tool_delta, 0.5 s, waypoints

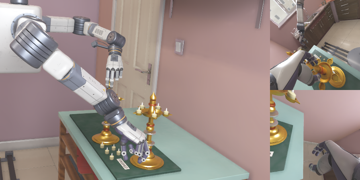R 35 506 1058, 0 100 0, 99 0 -11, 34, tips 15 22 124, 24 71 125, 6 72 126, -10 40 66, -21 39 60. L -89 352 1490, -1 100 1, -5 -1 100, 34, tips 15 -22 124, 24 -71 126, 6 -72 125, -10 -41 65, -22 -39 58. Base. Camera 1440, 2 24 97, 100 -8 0

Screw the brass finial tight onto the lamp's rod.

R500500500500500500499t500500500i500501500m500500500r500500500l500500500 L501500500501500421501t500500500i500500500m500500500r500500500l501500501 B500500500
